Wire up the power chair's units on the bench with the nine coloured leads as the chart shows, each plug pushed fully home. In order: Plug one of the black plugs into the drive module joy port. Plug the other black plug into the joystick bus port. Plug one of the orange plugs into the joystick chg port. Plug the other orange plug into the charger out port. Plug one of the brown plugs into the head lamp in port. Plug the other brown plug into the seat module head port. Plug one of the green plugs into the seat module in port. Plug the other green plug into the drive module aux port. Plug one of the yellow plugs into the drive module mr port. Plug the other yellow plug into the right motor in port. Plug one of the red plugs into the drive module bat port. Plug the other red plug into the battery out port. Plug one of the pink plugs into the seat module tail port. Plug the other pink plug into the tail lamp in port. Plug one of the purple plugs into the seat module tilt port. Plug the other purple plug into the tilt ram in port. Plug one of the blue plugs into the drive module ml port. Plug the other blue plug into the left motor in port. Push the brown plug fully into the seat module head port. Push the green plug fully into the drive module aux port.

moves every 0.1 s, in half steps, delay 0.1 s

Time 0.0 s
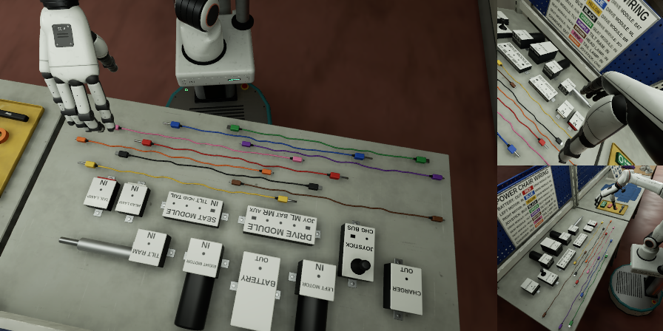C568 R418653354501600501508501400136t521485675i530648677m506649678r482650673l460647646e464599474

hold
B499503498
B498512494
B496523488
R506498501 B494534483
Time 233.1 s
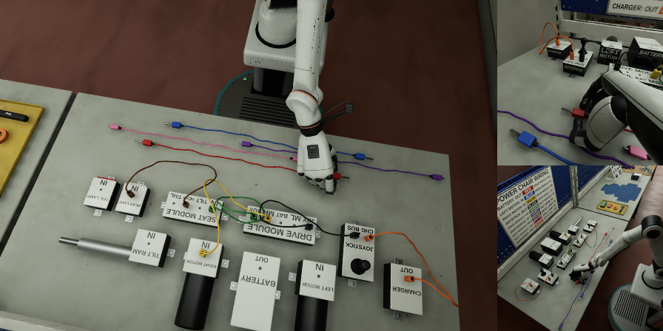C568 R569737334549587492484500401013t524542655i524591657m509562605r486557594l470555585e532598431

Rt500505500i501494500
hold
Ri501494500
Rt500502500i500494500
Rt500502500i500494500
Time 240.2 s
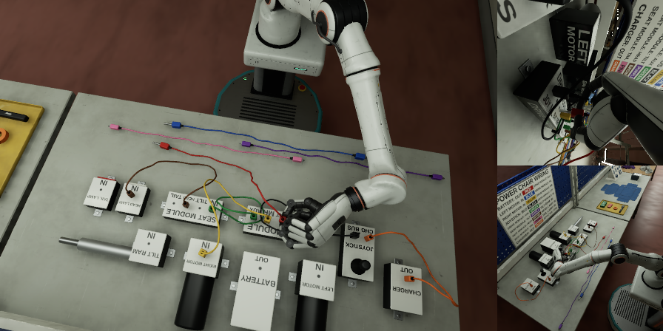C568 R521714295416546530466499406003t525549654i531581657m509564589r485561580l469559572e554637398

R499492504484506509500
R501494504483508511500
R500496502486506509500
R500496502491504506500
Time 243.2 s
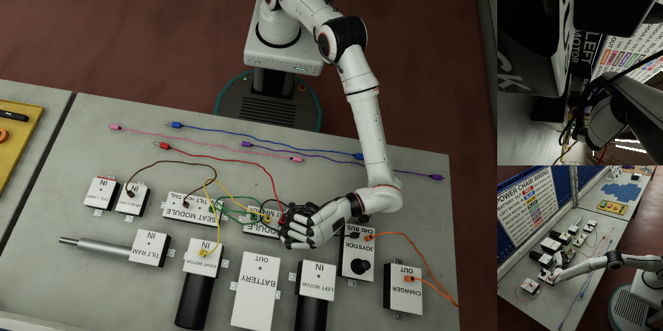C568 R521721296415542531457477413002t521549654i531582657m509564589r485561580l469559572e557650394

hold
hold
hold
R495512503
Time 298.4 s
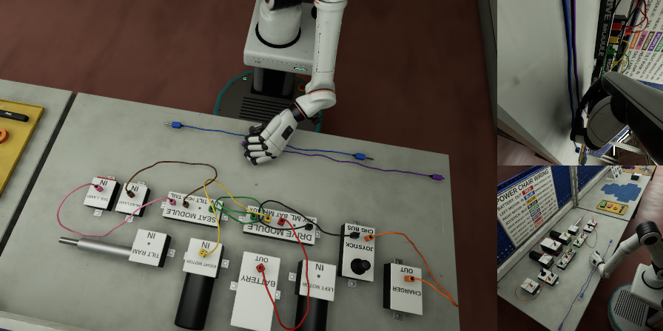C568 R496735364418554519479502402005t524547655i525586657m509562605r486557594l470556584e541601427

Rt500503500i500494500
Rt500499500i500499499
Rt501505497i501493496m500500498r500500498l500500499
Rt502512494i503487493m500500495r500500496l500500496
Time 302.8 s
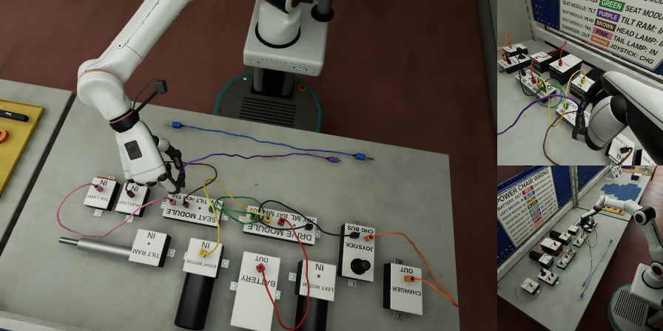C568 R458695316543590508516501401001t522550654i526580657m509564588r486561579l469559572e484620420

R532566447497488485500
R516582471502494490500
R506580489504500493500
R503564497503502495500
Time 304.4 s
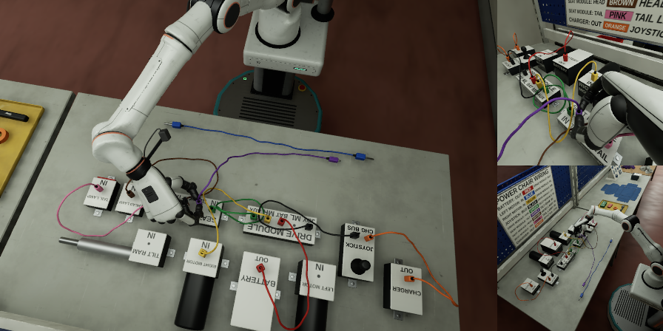C568 R464717307552584513523501403001t524550655i526580657m509564588r485562579l469559572e480638409

R493524496494510489500
R492526498t501510496i501490495
R498516500498502498500t501509497i501491496
R502514500
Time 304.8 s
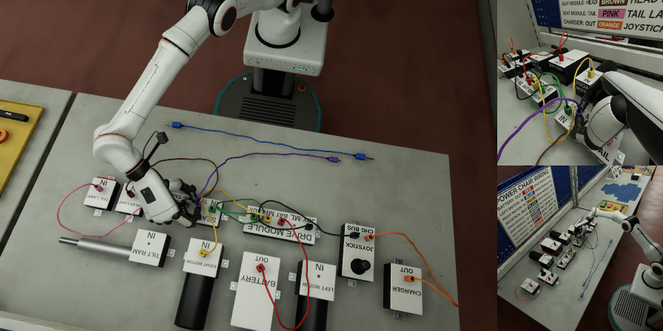C568 R463722306557582509518498402001t524550655i526580657m509564588r485562579l469559572e478641409

R502514502t502511496i502490495
R502510502t502510496
R502508500
Rt501512495i502489494
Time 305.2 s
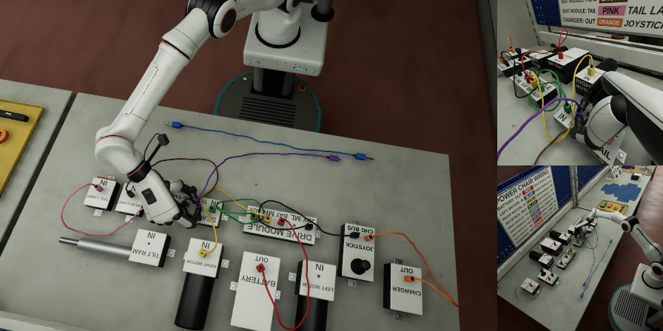C568 R463724305557582509518498402001t525549655i526580657m509564588r485562579l469559572e477642409

Rt501513494i502487493
Rt502515493i503486492
Rt502517492i503484491
Rt502519492i504483490
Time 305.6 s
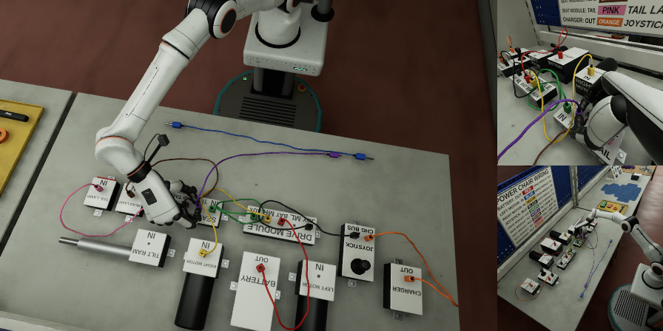C568 R463724305557582509518498402001t525549654i526580657m509564588r485562579l469559572e477642409

R503504503
R503506503i501483490
R506508501i493486492
R506512499
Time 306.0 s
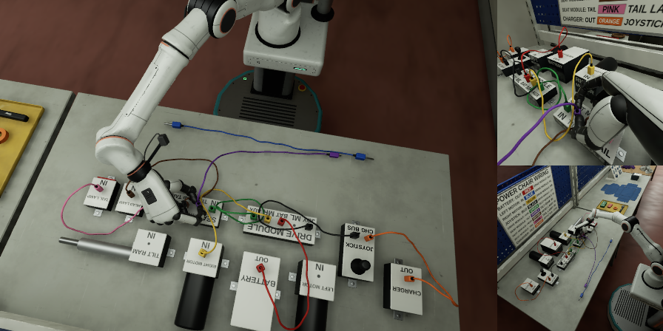C568 R463724306557582509518498402000t522550654i532578657m509564588r485562579l469559572e477642409

R506516501i497484491
R503520503
R505522503
R505524503
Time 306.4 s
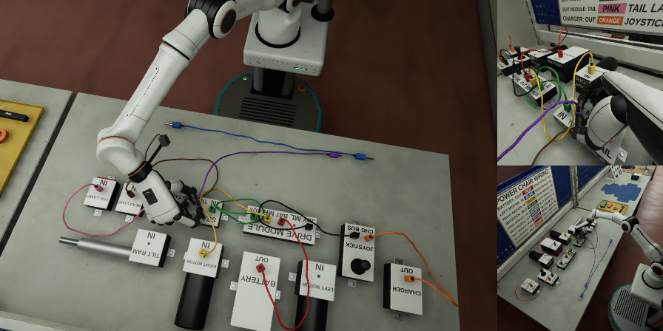C568 R463726306557582508518497402000t523550654i532579656m509564588r485562579l469559572e477643409

R505524503
hold
R505518503
hold
hold
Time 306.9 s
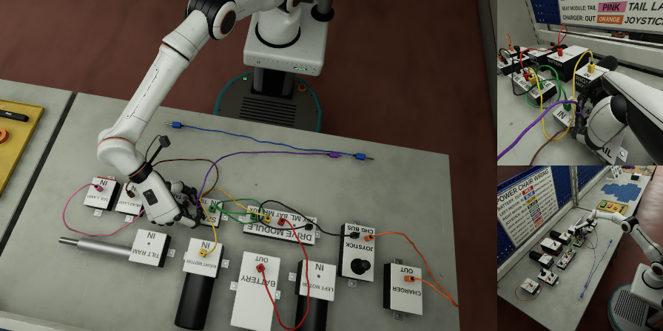C568 R463726306557582508518498402000t523550654i532579656m509564588r485562579l469559572e477643409

R503508503t503516493i497485492m500499502r500499501l500500501
R504500501t502507496i495496496m500498507r500497506l501500504
R502500500t503497500i496507499m500499510r500497511l501497509
R502500502t503494501i499510500m500499514r500498508l501497507
Rt502493501i499511501
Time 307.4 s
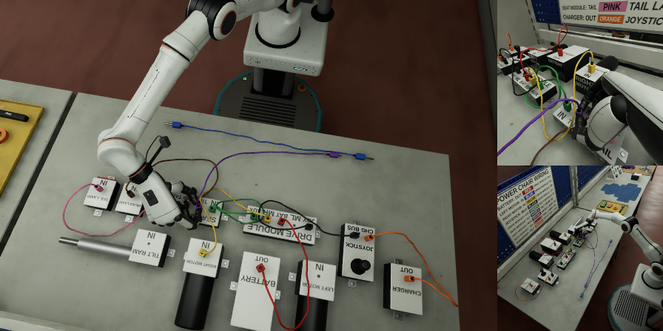C568 R463726306557582509518498402003t524548654i526583655m509562597r485558587l469557578e477643409

Rt500494501i499506501m500498506r500500503l500500502
Rt499496500i499501500m499500503l501500502
R500494502i500499500r500500503l501500502
R492476500m500501501r500500502l501500502
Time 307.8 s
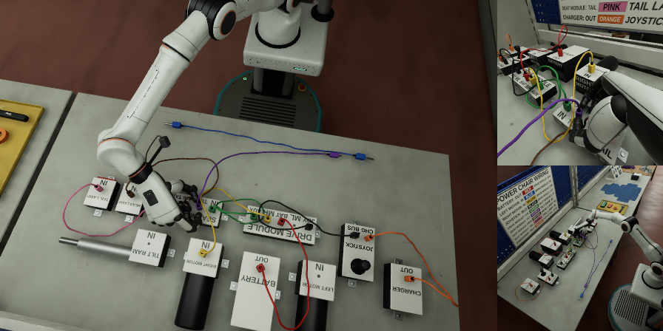C568 R463726306557582509518498402013t525542654i524591656m509561605r486558591l469556582e477643409

R484450501r500499502
R474422499l500499502
R471406500t500501500r500499501
R492406509500502502500t500502500l501499501
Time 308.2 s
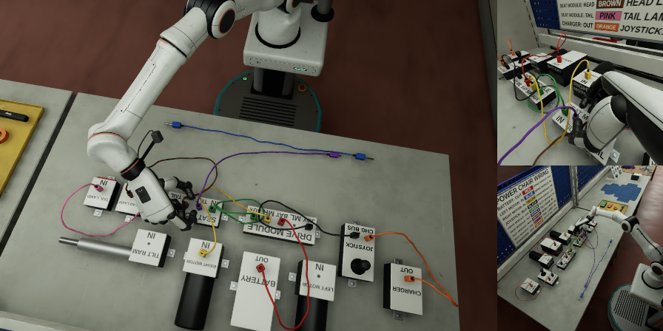C568 R459714305557582508518498402014t524541655i525590657m509562606r486557593l469556584e476642410

R520418521499504504500t500502500
R551446529499504504500t500502500
R568478535501502504500
R580494539501502504500
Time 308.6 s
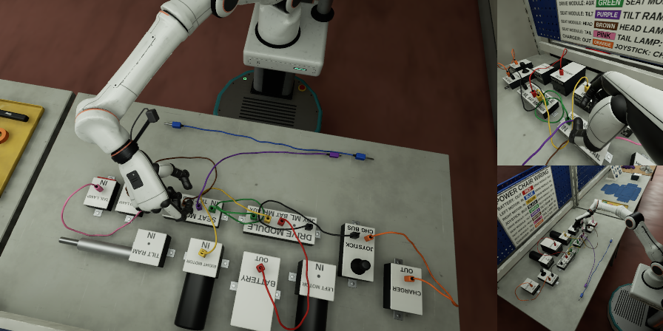C568 R465700309555583506515497401012t525543655i525590657m509562606r486557594l470555585e484623418

R587496543499502504500
R596496547501502504500
R598498547501502504500
R596498547501502506500
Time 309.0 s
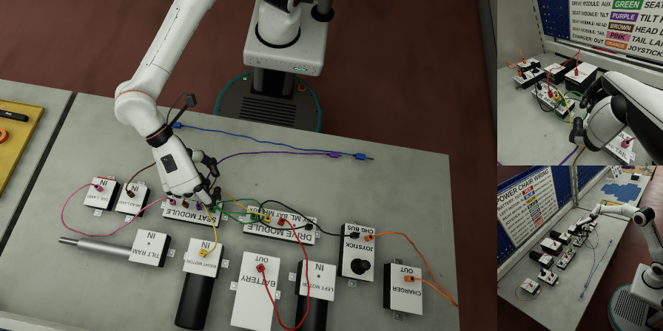C568 R485699318553585505513498401012t525543655i525590657m509562606r486557594l470555585e498606428

R596500547501502506500
R599500545501504504500
R598504547501504504500
R596504547499502504500
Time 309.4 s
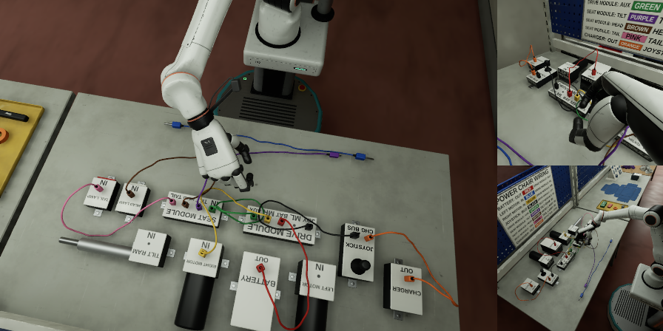C568 R506700328549587503509499400012t525543655i525590657m509562606r486557594l470555585e511595441

R596506547499502504500
R596510547501502504500
R595514545502502502500
R593520544500502502500
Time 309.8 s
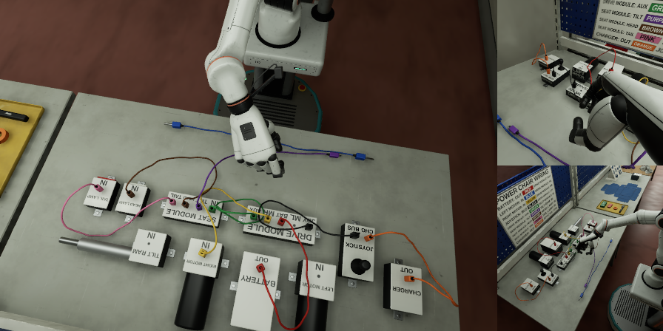C568 R527702338546589502507499400012t525543655i525590657m509562606r486557594l470555585e521590452

R591528544
R587534543500500500500
R583544540500500500500
R580552537500502502500
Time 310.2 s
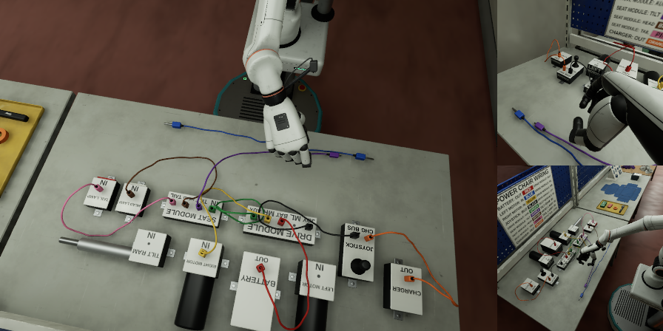C568 R547709347544590501506499400012t525543655i525590657m509562606r486557594l470555585e526588458

R569560533
R551558527
R531552517
R515534507
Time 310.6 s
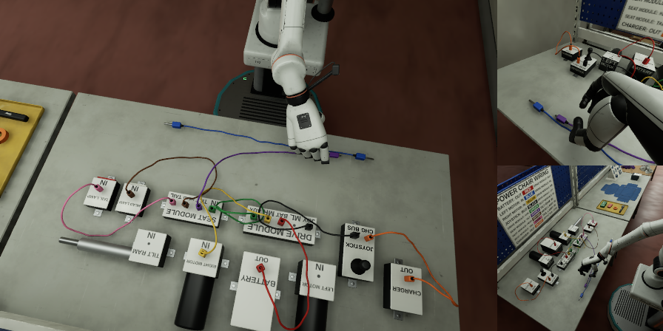C568 R561722354543590501505499400012t525543655i525590657m509562606r486557594l470555585e528589454

R503516503500500500500
hold
hold
hold
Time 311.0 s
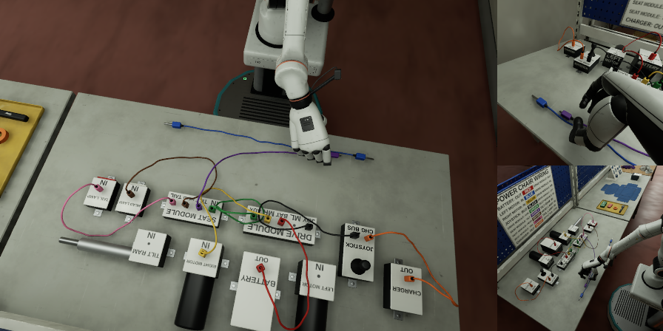C568 R562726354543590501505499400012t525543655i525590657m509562606r486557594l470555585e528590452

hold
hold
R498498502
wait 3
R508502500500502500500
R521508498
R529518498502502500500
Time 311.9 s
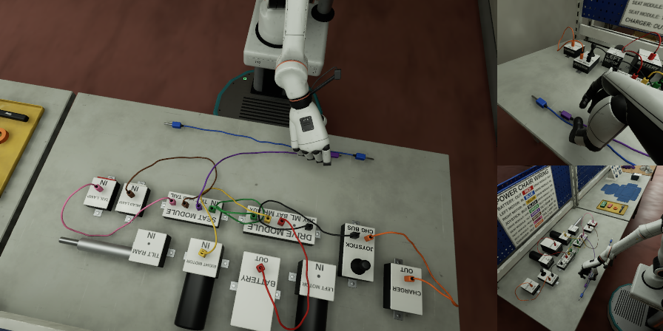C568 R563726354543590501504499400012t525543655i525590657m509562606r486557594l470555585e529590451

R531526496
R525530497
R516530499
R508526502
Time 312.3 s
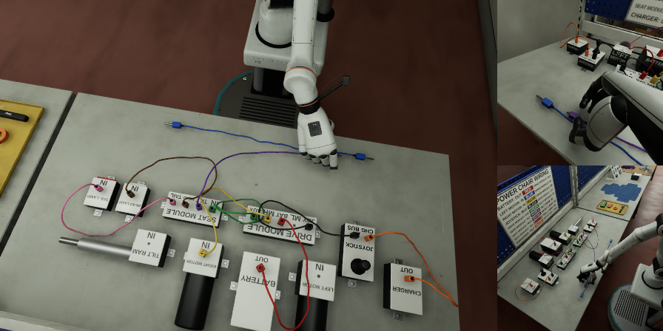C568 R569733353542591502503501400012t525543655i525590657m509562606r486557594l470555585e531592444

R502520500
R500510500
hold
hold
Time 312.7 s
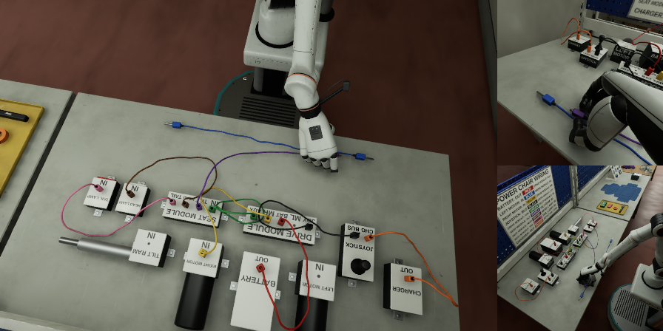C568 R570737353542591502503501400012t525543655i525590657m509562606r486557594l470555585e531593441

hold
Rt500504500i500495500
hold
Rt500501500i500499500
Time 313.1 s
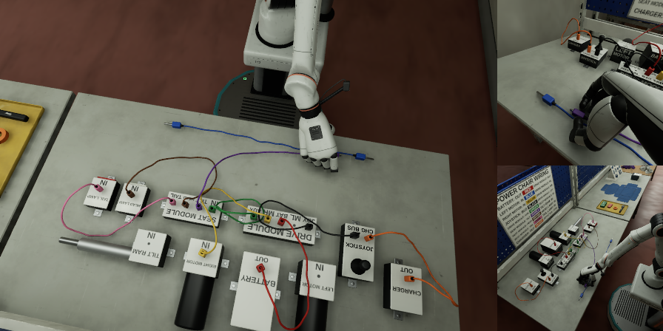C568 R570736353542591502503500400007t525546655i525587657m509562606r486557594l470555585e531593441

Rt500503498i501497498m500500498r500500499l500501499
Rt499500500i500499500m500500499r501500500l500501500
Rt500500499i500498499r500500499
Rt501504498i501494498m500500497r500501497l500500497
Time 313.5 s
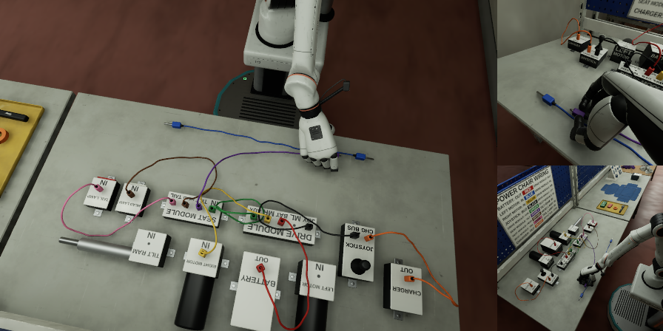C568 R570736353542591502503500400005t524547654i525586656m509562605r486557593l470556584e531593441

Rt500501500i500499500m500500501r499500500l500499500
Rt500504499i500497499m500500498r500500498l501500498
Rt499499502i499504502m500500502r500500502l501500502
R498500502t500498502
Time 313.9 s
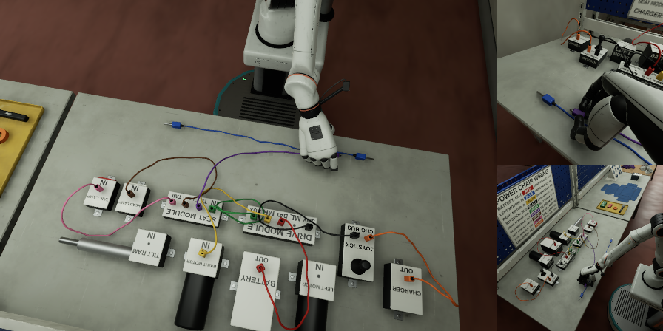C568 R570736353542591502503500400002t524549653i526583655m509562603r486557592l470556583e531593441

R498504502r500500502
R500506502
Ri500499500
hold
hold
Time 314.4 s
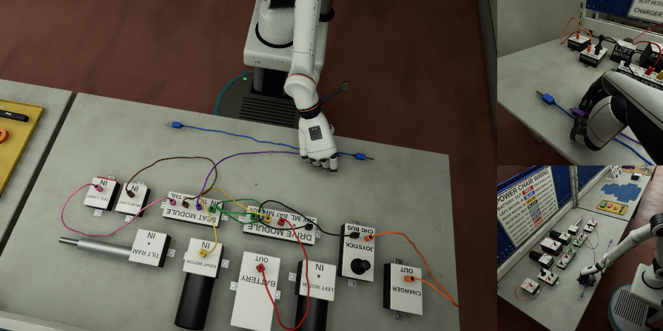C568 R570737353542591502503500400005t525548654i525586657m509562605r486557594l470556585e531594440

Rt500505501i501495500
hold
Rt500504500i501494499
Rt500503498i501496497
Rt501509495i502489494m500500496r500500496l500500497
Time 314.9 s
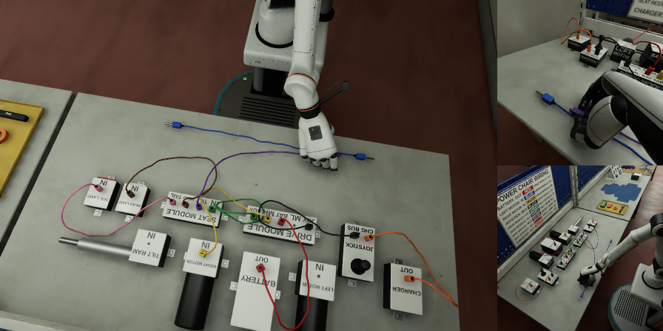C568 R570737353542591502503500400001t525550655i526583658m509562605r486557594l470556585e531594441

Rt501516493i502484491l501500496
Rt502516493i503483491m500500495r500500496
Rm500500495r500500496l501501496
Rr500500496
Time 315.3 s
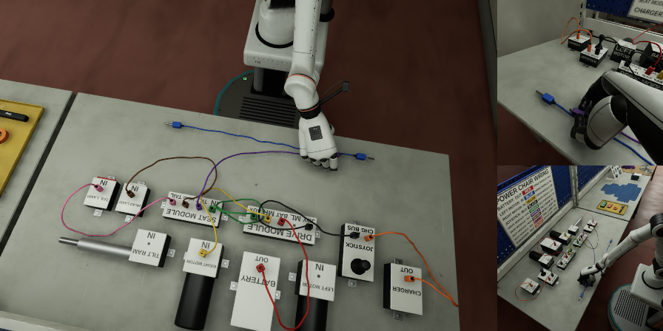C568 R570737353542591502503500400000t525551654i526581656m509562600r486557589l470556581e531594440

Rt502516493m500500496r500501496l501501497
Rm500500496r500501496l500501497
hold
R498498502m500500496r499501496l500501497
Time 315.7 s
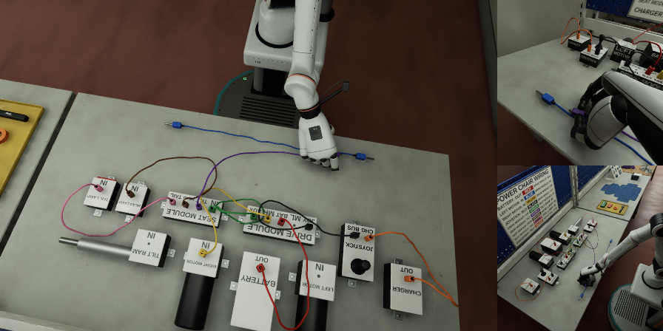C568 R570737353542591502503500400000t525551654i528581657m509562594r486558584l470557576e531594440

R491482504496502501500
R480460506492504500500m500501497r499501497l500501497
R454448517491504504500
R427452525496502511500t502516493m500502498r500502498
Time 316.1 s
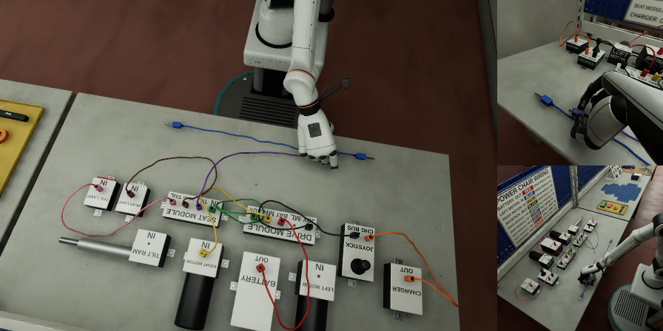C568 R567732354542591497501496400000t525551654i528581657m509563591r486558581l469559573e530590449

R411464532500498518500
R407480533501496525500
R404488531502494529500
R405492531504494529500
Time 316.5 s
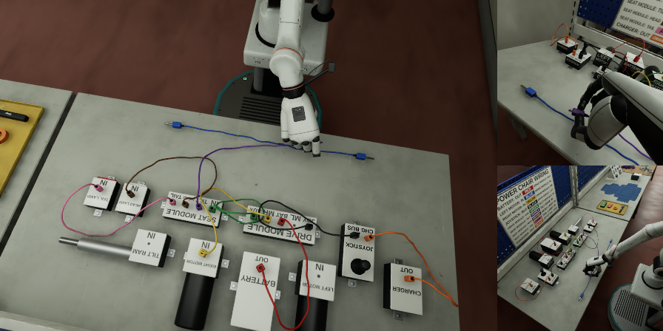C568 R547725361528596496503495400000t524551654i528581657m509564589r486560580l469559572e527587464

R404496531504494529500
R402500530506494532500
R402502528505494534500
R402502526505494534500
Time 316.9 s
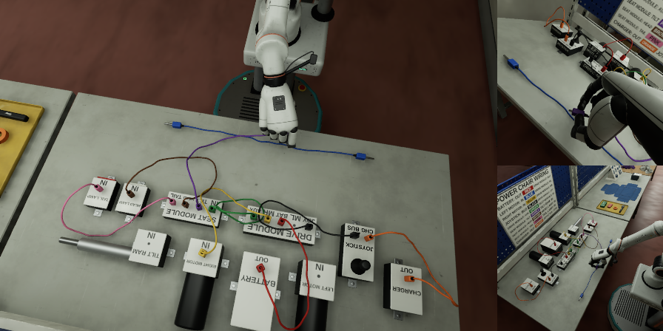C568 R525724367507600499508499400000t524551654i528581657m509564589r486560579l469559572e527587473

R400504526507496534500
R399502524505498534500
R400502520505498534500
R398502517503498533500
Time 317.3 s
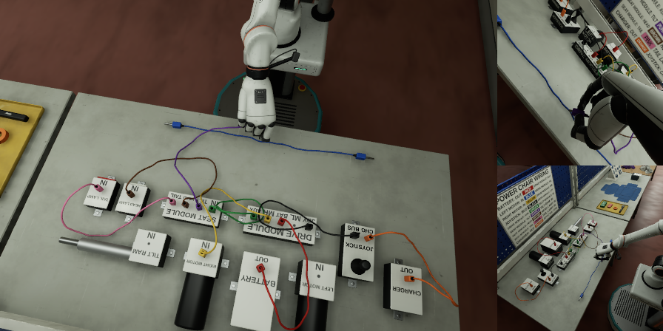C568 R502723373484599502511504401000t524551654i528581657m509564589r486560579l469559572e528587475

R397498511502500531500
R398494509500500529500
R420494503499500522500
R447498501501500515500
